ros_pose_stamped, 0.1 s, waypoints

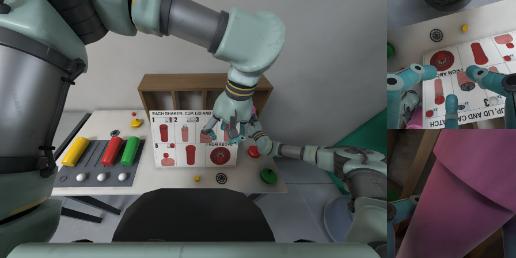R 681 -296 921, 96 27 1, 27 -96 -2, 44, tips 0 -35 146, 22 15 144, -23 16 145. L 358 -94 1137, 4 4 -100, -30 95 3, 44, tips 0 30 147, 26 -15 146, -26 -15 146. Base. Head 0 48. Camera 105 -3 1445, 67 0 -75, 0 -100 0
right_pose: {position: {x: 0.6807, y: -0.2961, z: 0.9212}, orientation: {x: -0.697, y: -0.091, z: -0.704, w: 0.106}}
right_gripper: {position: 0.0438}
right_thumb: {thumb_x: 0.0000, thumb_y: -0.0351, thumb_z: 0.1463}
right_index: {index_x: 0.0220, index_y: 0.0150, index_z: 0.1442}
right_middle: {middle_x: -0.0230, middle_y: 0.0159, middle_z: 0.1446}
left_pose: {position: {x: 0.3582, y: -0.0939, z: 1.1369}, orientation: {x: -0.150, y: 0.988, z: 0.018, w: 0.021}}
left_gripper: {position: 0.0435}
left_thumb: {thumb_x: 0.0000, thumb_y: 0.0296, thumb_z: 0.1466}
left_index: {index_x: 0.0258, index_y: -0.0149, index_z: 0.1465}
left_middle: {middle_x: -0.0260, middle_y: -0.0147, middle_z: 0.1461}
base: {forward: 0.0000, left: 0.0000, turn_left: 0.000}
head: {pan: 0.000, tilt: 0.838}

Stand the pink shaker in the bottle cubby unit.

right_pose: {position: {x: 0.7039, y: -0.3013, z: 0.9176}, orientation: {x: -0.700, y: -0.087, z: -0.702, w: 0.102}}
right_gripper: {position: 0.0292}
right_thumb: {thumb_x: 0.0000, thumb_y: -0.0277, thumb_z: 0.1447}
right_index: {index_x: 0.0201, index_y: 0.0110, index_z: 0.1438}
right_middle: {middle_x: -0.0201, middle_y: 0.0116, middle_z: 0.1436}
left_pose: {position: {x: 0.3573, y: -0.0931, z: 1.1365}, orientation: {x: -0.150, y: 0.988, z: 0.018, w: 0.021}}
left_gripper: {position: 0.0425}
left_thumb: {thumb_x: 0.0000, thumb_y: 0.0295, thumb_z: 0.1461}
left_index: {index_x: 0.0259, index_y: -0.0151, index_z: 0.1465}
left_middle: {middle_x: -0.0253, middle_y: -0.0145, middle_z: 0.1462}
base: {forward: 0.0005, left: -0.0006, turn_left: 0.001}
head: {pan: 0.002, tilt: 0.838}
